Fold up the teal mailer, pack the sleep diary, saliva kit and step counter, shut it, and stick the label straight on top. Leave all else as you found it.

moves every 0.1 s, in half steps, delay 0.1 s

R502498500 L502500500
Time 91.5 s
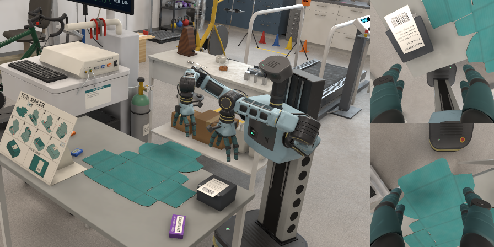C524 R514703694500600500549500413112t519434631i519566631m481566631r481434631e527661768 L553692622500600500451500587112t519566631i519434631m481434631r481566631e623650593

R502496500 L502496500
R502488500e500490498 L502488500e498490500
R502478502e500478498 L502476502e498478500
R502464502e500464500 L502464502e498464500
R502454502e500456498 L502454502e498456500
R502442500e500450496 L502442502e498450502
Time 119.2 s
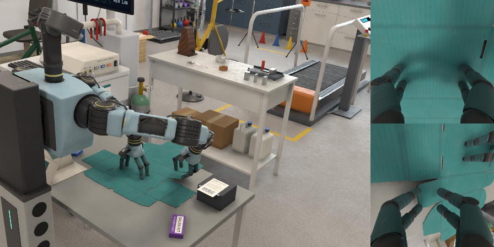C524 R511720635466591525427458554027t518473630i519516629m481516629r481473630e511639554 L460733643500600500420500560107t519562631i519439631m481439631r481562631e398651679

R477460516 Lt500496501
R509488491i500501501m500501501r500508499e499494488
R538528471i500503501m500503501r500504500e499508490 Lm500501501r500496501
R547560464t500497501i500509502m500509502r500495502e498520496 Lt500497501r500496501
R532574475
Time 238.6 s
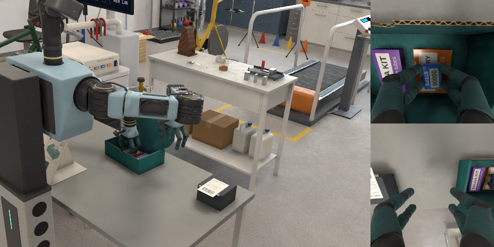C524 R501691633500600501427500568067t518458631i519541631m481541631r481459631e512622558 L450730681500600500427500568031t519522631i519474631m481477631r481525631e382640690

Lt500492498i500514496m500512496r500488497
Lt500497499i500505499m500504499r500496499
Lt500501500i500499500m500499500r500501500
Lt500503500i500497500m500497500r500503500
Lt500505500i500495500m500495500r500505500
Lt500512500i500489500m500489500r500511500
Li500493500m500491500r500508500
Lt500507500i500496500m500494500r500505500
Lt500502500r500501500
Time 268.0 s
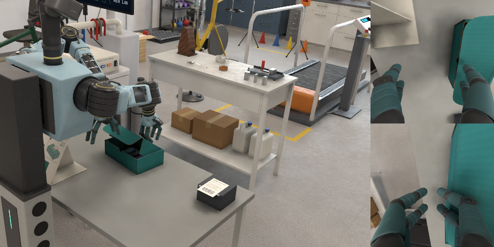C524 R475717693512599512431517430017t518483631i519517631m481517631r481483631e474633616 L427694644502600502571497571112t519566631i519434631m481434631r481566631e380605693

L507538511
Ri500499500 L509538509
Ri500499500 L511538509e512518497
R498500496i500499500 L515536513t500501500e514516495
Ri500501500 L517534517r500501500
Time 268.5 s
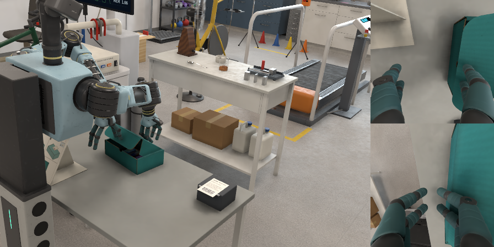C524 R475717693512599512431517430017t518483631i519516631m481516631r481483631e474633616 L430703647502600502571497571112t519565632i519434631m481434631r481565631e382609693

Ri500501500 L517530517
R498498496i500501500 L517526517t500502499
L515520515
Rm500503501 L513514511t500503498r500503499
R498500496
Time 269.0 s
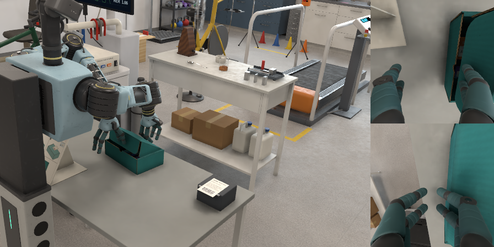C524 R475717693512599512430517430017t518483631i519516631m481516631r481483631e475633616 L433708650503600502571497571112t519564631i519434631m481434631r481564632e383613693

Ri500501501m500504501 Lt500504498
Lr500504498
Ri500502501 Lt500504499
Lr500504498
L500500500
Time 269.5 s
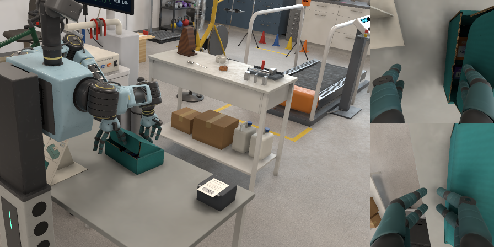C524 R475717693512599512430517430016t518483631i519516631m481516631r481483631e475633616 L433708651502600502571497571112t519566631i519434631m481434631r481566631e383613692

L500508498
Rm500505500 L498516496
L498524496r500503499
Rm500505501 L496526494
Ri500503500 L496526494
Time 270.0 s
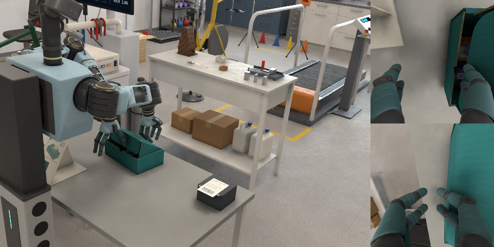C524 R475717693512599512430517430017t518483631i519516631m481516630r481483631e475633616 L433712650503600502571497571112t519567631i519434631m481434631r481567631e384615692

L493522493
L485514483r500501500
L478502476
Rm500505502 L476476476t499500500
Ri500502501 L482452481
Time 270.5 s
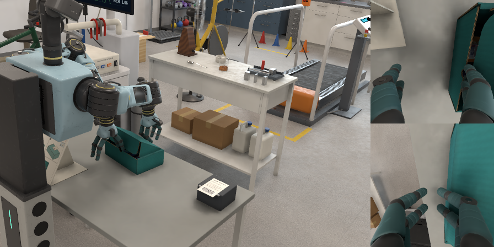C524 R475717693512599512430517430017t518483631i519517631m481517631r481483631e475633616 L430713647503600502571497571112t519568631i519434631m481434631r481567631e385616692

L494432495r500500499
L506424505r500500499e482452503
Rm500504501 L524436522
L535456531t501500500r500501500
L537490535
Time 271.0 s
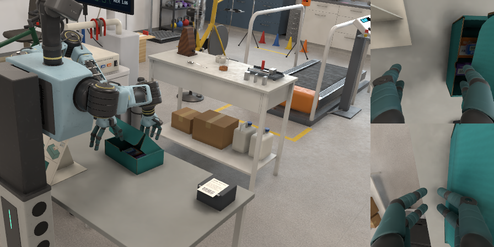C524 R475717693512599511430517430018t518483631i519518631m481518632r481483631e475633616 L432700650502600502571497571112t518564632i519434631m481434631r481564631e381609693

R498504496502500500500 L533520533t501502499
Ri500501500 L522542520
Rm500502500 L509554507t501504498r500504498
Ri500500499 L500556498r500504498
Ri500499500m500501500 L496554494t500503499
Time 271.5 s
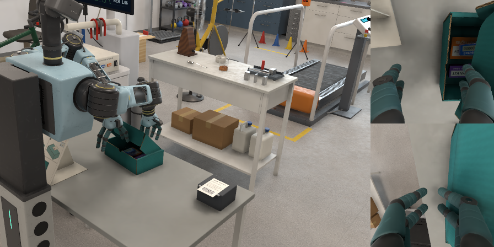C524 R475717693512599512430517430018t518483631i519518631m481518632r481483631e475633616 L436708653502600502571497571112t519566631i519434631m481434631r481566631e383614693

Ri500499500m500501500 L496542494r500503499
L496530496
Rm500501500 L498522498
L498514498r500501500
Rm500501500 L500496498e504490498
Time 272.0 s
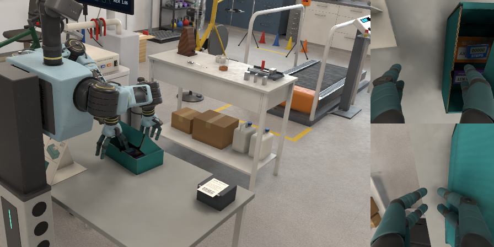C524 R475717693512599512430517430017t518483631i519517631m481517631r481483631e475633616 L435716652503600502571497571112t519568630i519434631m481434631r481568631e385618692

L500478498t500499500e502482498
L500476498r500499500e498484500
hold
hold
L500496500
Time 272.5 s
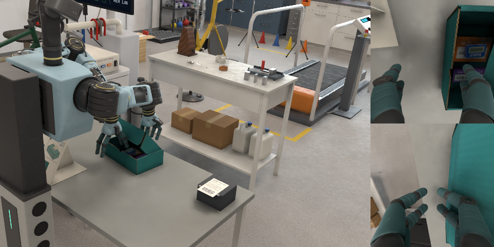C524 R475717693512599512430517430017t518483631i519517631m481517631r481483631e475633616 L435713652503600502571497571112t519565631i519434631m481434631r481566631e385616692

hold
L498496498
Rm500501501 L491490489
L482484477
L476474472
L473466470t499502500
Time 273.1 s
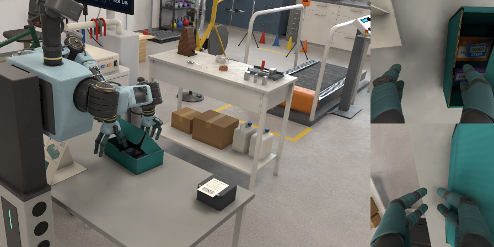C524 R475717693512599512430517430017t518483631i519516631m481518632r481483631e475633616 L432710649503600502571496571112t519566631i519434631m481434631r481566631e384614692

L474460474
Rm500500499 L476454476
Rm500499499 L478450476t500499500
L476446476r500499500
L478440476
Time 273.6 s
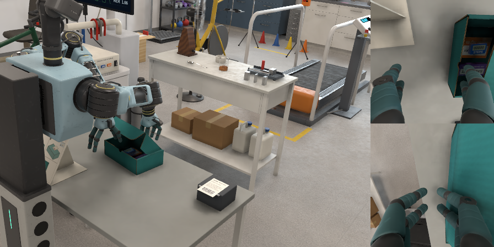C524 R475717693512599512430517430017t518483631i519517631m481517631r481483631e475633616 L427699644503600502571496571112t518567631i519434631m481434631r481566631e381609693

L480436480
L491432491e482460499
L504434504
L520448518r500501500
L531466530
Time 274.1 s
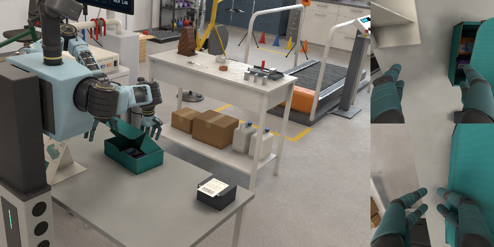C524 R475717693512599512430517430017t518483631i519517631m481517631r481483631e475633616 L427686644503600502571497571112t518566631i519434631m481434631r481566631e377601693

L526484524
L515494513
hold
hold
hold
R500496496 L502514500
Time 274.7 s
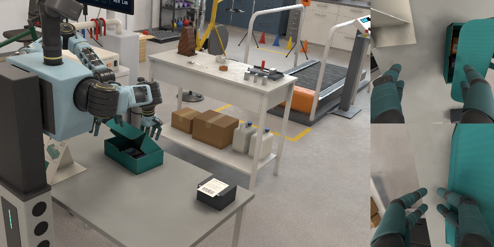C524 R475717693512599512430517430017t518483631i519517631m481517631r481483631e475633616 L430685647503600502571497571112t518566631i519434631m481434631r481567631e377601693

R500492494500498498500 L504528502
R495482490m500501501 L502538500
R491474487500498500500 L500538498
R484466479498500502500 L493538491
R478462476496500504500m500499500 L489540487
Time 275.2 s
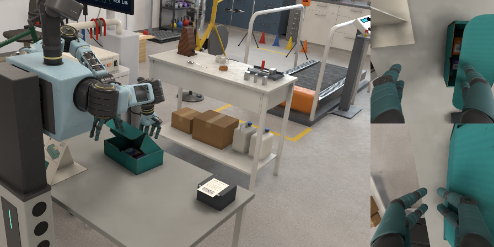C524 R474714691512599512431517430017t518483631i519517631m481518632r481483631e478630614 L430692647502600502571497571112t518567631i519434631m481434631r481567631e379605693

R473464470496500504500 L487542485e518516495
R471468470494500504500 L489542487500498500500t501499500e518516495
R474478472494500504500 L496540496
R478486478494500504500 L504538504
R485496483496500504500 L511534511
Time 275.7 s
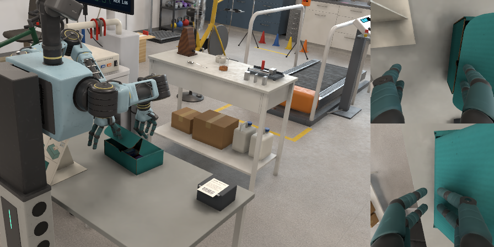C524 R468708685509599508430512429017t518483631i519517631m481517632r481483631e483624612 L429702646502600502570497571112t519565631i519434631m481434631r481566631e382609693

R491502491 L515532515
R496504494498500502500 L517528517
R496504494m500501500 L518524519
L515520515t499501500
R498504494m500502500 L511514511
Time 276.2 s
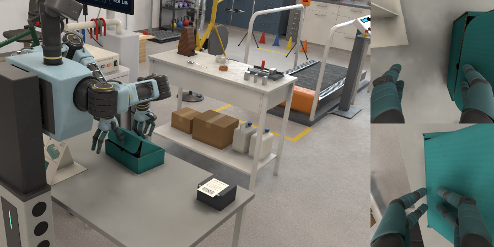C524 R467708684508599507430511429016t518483631i519515631m481515631r481483631e483625612 L432707649502600502570497571112t519565631i519434631m481434631r481565632e383613692

R498502496 L508508505t499502500
Ri500503500m500503500 L504502502
Ri500503501 L502500500t500503499r500503499
Ri500504501m500504501
hold
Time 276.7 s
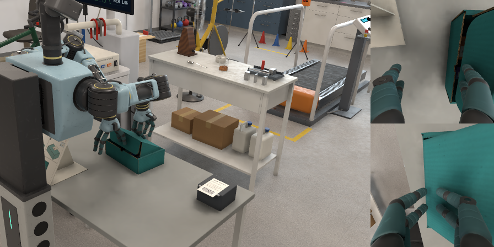C524 R467709684508599507430510429015t518483631i519515630m481515630r481483631e483625612 L433708650502600502570497571112t519565632i519434631m481434631r481565632e384613692

Ri500504501m500504501 Lt500503499r500503499
Ri500505502m500505502 L500500500t500503499
R496504496 L500504500t500504499r500504499
R494506497 L500512502
R492510495i500506502m500505502 L500518502t500503498
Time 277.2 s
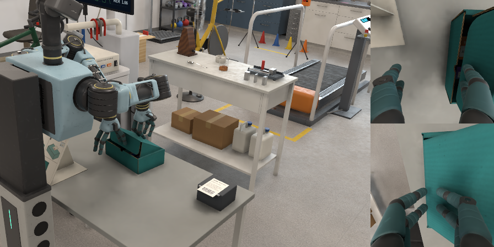C524 R467709684508599507430511429015t518483631i519515631m481515630r481483631e483625612 L433709650502600502570497571112t519566632i519434631m481434631r481566632e384614692

R492512495m500506502 L500522502
R492514495i500507502m500507502 L500522500r500503498
R494514495i500508502 L498522498
R494514495m500508503 L496516496
R494514495i500509502m500509503 L494510495t500504499
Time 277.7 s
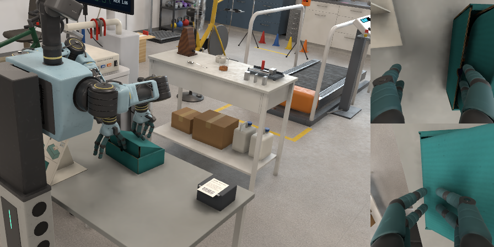C524 R466710683508599507430511429015t518483631i519514630m481514630r481483631e483626612 L433714650502600502570497571112t519566631i519434631m481434631r481566631e385617692

R494516495 L491504491
R494516497i500510503m500510503 L489500489
R494514497 L487496485
R494512497i500511503m500511503 L487492485
Ri500511503m500511503 L489494489
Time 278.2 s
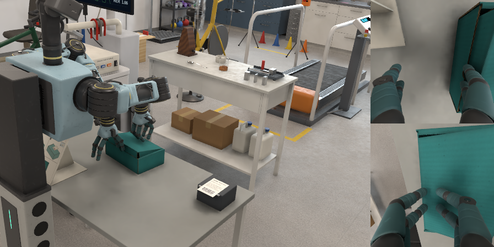C524 R465712683508599507430510429017t518483631i519517631m481516631r481483631e483627612 L430714647502600502570497571112t519568631i519434631m481434631r481568630e385617692

R496508496i500510502m500510503 Lr500501500
L496498496t500501499r500499501
Rm500508502 Lt500499500r500498501
Lt500498501
Ri500504501m500506501
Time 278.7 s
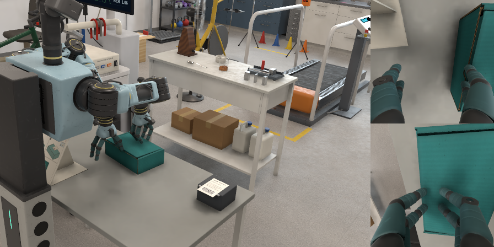C524 R465713683507599507430510429022t518483631i519521632m481519632r481483631e483627612 L430714647502600502570497571112t519567631i519434631m481434631r481567631e385617692

Ri500503501 L500496498t500498501r500499500
Ri500502501m500505501 L502486498
Ri500501501m500504501 L504474498500498500500
Ri500500501m500503501 L513470507
L520474518
Ri500499500m500502500 L526492526
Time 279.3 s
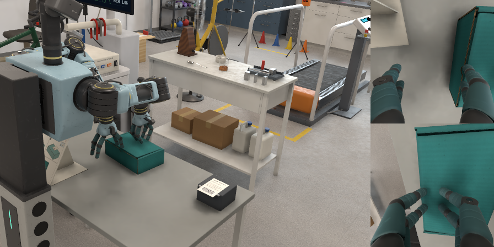C524 R465713683507599507430510429021t518483631i519520632m481520632r481483631e483627612 L431710648502600502569497572112t519566631i519434631m481434631r481566631e384615692

L526508526e508502495
Ri500499500m500501500 L520524518
Ri500498500 L511530511
Rm500500501 L504528504
Ri500497499m500499500 L500522500
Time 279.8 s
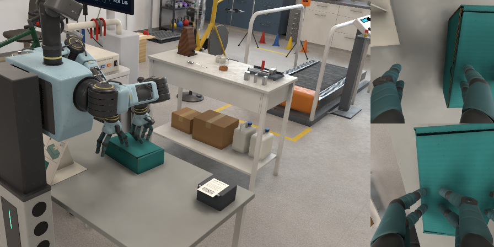C524 R465713683507599507430510429020t518483631i519519632m481519632r481483631e483627612 L436713652502600502569497572112t519566631i519434631m481434631r481566631e385617692

R500498500 L500514500
R500492500e498492502 L500508500
R500482498m500498499e502484500 L500492498
R500476498 L498478498
R500480498 L498476498
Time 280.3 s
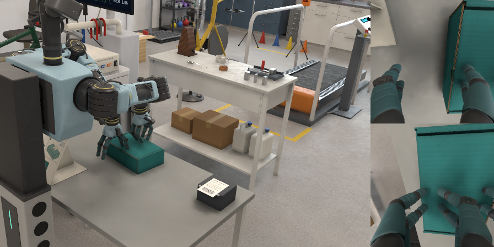C524 R465711683508599507430511429017t518483631i519517631m481518631r481483631e483625612 L436714652502600502569497572112t519566631i519434631m481434631r481566631e385617692

hold
Rm500499500
hold
L500500498
hold
hold
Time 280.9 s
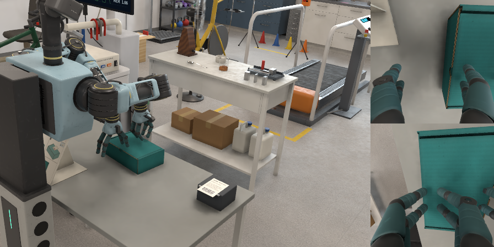C524 R465710683508599507430510429017t518483631i519517631m481517631r481483631e483624612 L436712652502600502569497572112t519566631i519434631m481434631r481566631e385616692

hold
R500500500
hold
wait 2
R508468479504498498500t500494500i500506500m500506500r500494500 L500490498t500495500i500505500m500505500r500494500
R522438456507498493500t500491500i500509500m500509500r500492500 L500478498
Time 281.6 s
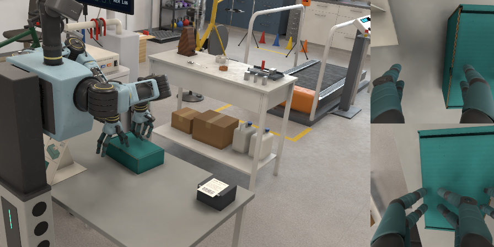C524 R465709683508599508430511429019t518482631i519517631m481517631r481482632e484624611 L436712652502600502569497572112t519565631i519434631m481435631r481565631e385616692

R540430428511498489500t500492500m500508500 L500468498i500505500m500505500
R553444407515498487500e574430422 L502462502t500496500i500505500m500505500r500495500
R560460395515498485500 L510456529t500496500i500505500m500505500r500495500
R563468388517498485500 L521454560t500496500i500505500r500495500
R563480388517498483500 L530462590500500502500t500496500i500505500m500504500r500495500
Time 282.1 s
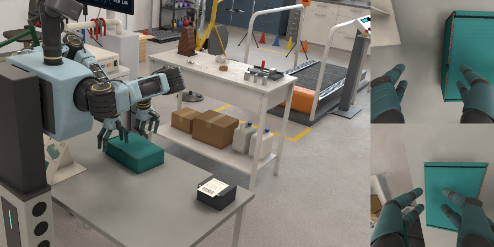C524 R475698667516597518433524430035t518474631i519525631m481525631r481475632e500609594 L437705655502600502569497572100t519558632i519442631m481442631r481557631e381611693

R563488386517498483500 L533476604498500502500t500496500i500505500m500504500r500495500
R561496387517498483500e550506373 L533486608t500496500i500505500m500504500r500495500e483502507
R563498386517496485500e544530356 L533488608498502502500t500496500i500505500m500504500r500495500
R563500386517496483500e535554339 L533488610t500496500i500505500m500504500r500495500
R563502384517498483500e517568322 L533488606t500496500i500505500m500504500r500495500
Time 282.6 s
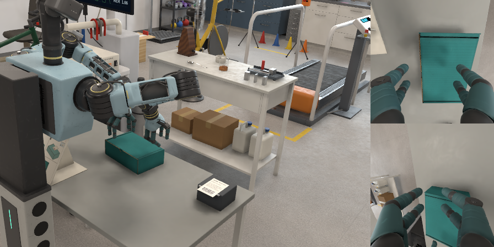C524 R490696643527591531439541433035t518474631i519526631m481525631r481475632e511611565 L444700677501600500570499571087t519552631i519449631m481447631r481550631e377611695

R563502386519498482500e495564318 L528490590500500500500t500496500i500505500m500504500r500495500
R563500386519498482500e466556312 L520492569t500496500i500505500m500504500r500495500e506510498
R563500386519498482500 L511494541t500496500i500505500m500504500r500495500e512510497
R563500386517498483500 Lt500496500i500505500m500504500r500495500
R563502386516498481500 Lt500496500i500505500m500504500r500495500
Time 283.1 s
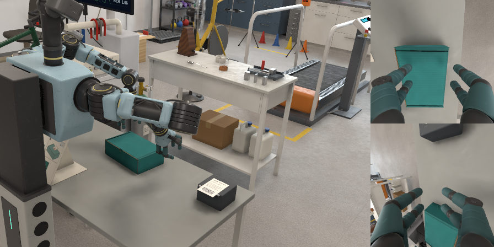C524 R504696619537582544446557438035t518474631i519526631m481525631r481475632e503622524 L449698693500600499570500571075t519546631i519455631m481453631r481544631e378614695

R563502388519498482500e390500359 Lt500496500i500505500m500504500r500495500
R563504388519498482500e392478385 Lt500496500i500505500m500504500r500495500
R565508386519498482500 Lt500496500i500505500m500505500r500495500
R565512386519498482500 Lt500496500i500505500r500495500
R563520388519498482500 Lt500496500i500505500m500505500r500495500
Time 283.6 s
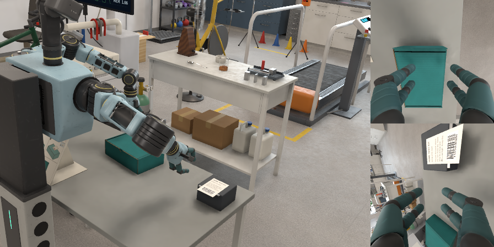C524 R519697596545569556456572447035t518474631i519526631m481525631r481475632e480619499 L449698694500600500570500571062t519541631i519462631m481458631r481537631e378614695

R558532395517498485500 Lt500496500i500505500m500505500r500495500
R550546406515498487500 Lt500495500i500505500m500505500r500495500
R531554437511498491500 Lt500495500i500505500m500505500r500495500
R513552469 Lt500495500i500505500m500505500r500495500
R501538492 Lt500495500i500505500m500505500r500495500
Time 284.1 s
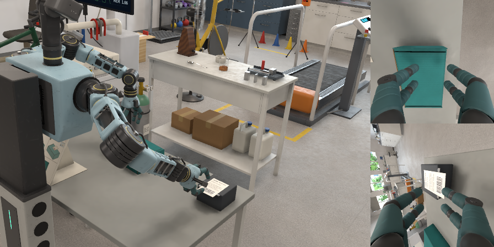C524 R530706576551557564464582455035t518474631i519526631m481525631r481475632e465629492 L449698694500600500570500571048t519533631i519469631m481465631r481530631e378614695

R498522500 Lt500495500i500505500m500505500r500495500
R498510500 Lt500494500i500505500m500505500r500495500
Lt500494500i500505500m500505500r500495500
Lt500494500i500505500m500505500r500495500
Lt500494500i500505500m500506500r500495500
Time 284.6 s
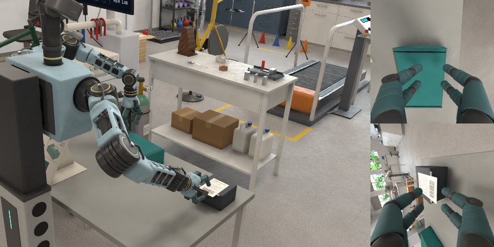C524 R531709576551557564464582455035t518474631i519526631m481525631r481475632e464632492 L449698694500600500570500571035t519526632i519475631m481471631r481524631e378614695

Lt500494500i500505500m500506500r500495500
Lt500494500i500505500m500506500r500495500
Lt500494500i500505500m500506500r500495500
R496498500 Lt500494500i500505500m500506500r500495500
R496496500 L496498502t500494500i500505500m500506500r500495500
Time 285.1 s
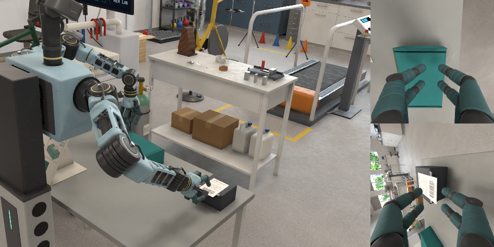C524 R531709576551557564464582455035t518474631i519526631m481525631r481475632e464632492 L449698694500600500570500571017t519516632i519483631m481480631r481516631e378614695

Lt500494500i500505500m500506500r500495500
Li500505500m500506500r500495500
Li500505500m500506500r500496500
Li500501500m500503500r500499500
Lt500496498i500506498m500506498r500494498
